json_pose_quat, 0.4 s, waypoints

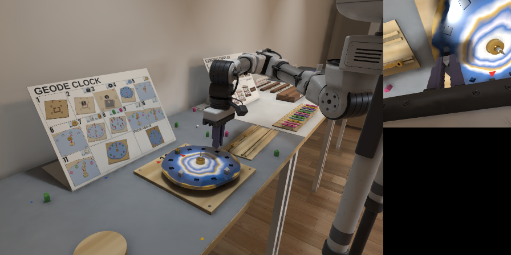R 485 253 77, 1 0 -100, -21 98 0, 11. Base. Camera -14 777 426, 71 -59 -38, -63 -77 1
{"arm": {"position": [0.485, 0.253, 0.077], "rotation": [0.006, -0.107, 0.994, 0.000], "gripper": 0.011}, "base": [0.000, 0.000, 0.000]}

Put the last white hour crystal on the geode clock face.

{"arm": {"position": [0.484, 0.253, 0.072], "rotation": [0.005, -0.107, 0.994, 0.001], "gripper": 0.000}}
